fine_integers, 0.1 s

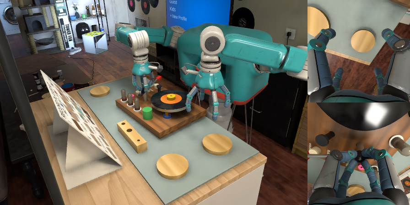R 467 -75 106, -6 -2 -100, 89 -46 -5, 15, tips 0 -13 122, 17 0 123, 0 15 123, -13 0 122. L 489 283 168, 1 -1 -100, -54 -84 0, 110, tips 0 62 123, 62 0 123, 0 -62 123, -61 0 123. Base. Camera 1059 710 584, -55 -68 -49, -75 65 -6
46743,-7477,10599,-26664,-16288,964,1538,0,-1332,12248,1677,0,12299,0,1546,12301,-1261,0,12212,48934,28326,16794,30106,-8842,122,10991,0,6161,12330,6192,0,12326,0,-6170,12331,-6127,0,12343,0,0,0

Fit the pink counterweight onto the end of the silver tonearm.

46743,-7505,10553,-26972,-15757,905,40,100,-132,11548,-623,100,10900,200,-653,10951,275,100,11323,48936,28329,16794,30107,-8841,124,11020,0,6178,12326,6214,0,12362,0,-6205,12324,-6163,0,12335,3,-2,3
